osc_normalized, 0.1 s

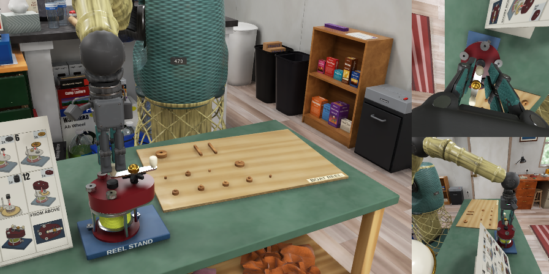R 947 -123 200, 1 0 -100, -95 -33 -1, 30. Camera 1755 50 631, -91 3 -42, 3 100 2

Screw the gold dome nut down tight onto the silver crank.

[-0.002, 0.001, 0.116, 0.000, 0.000, 0.000, 0.47]
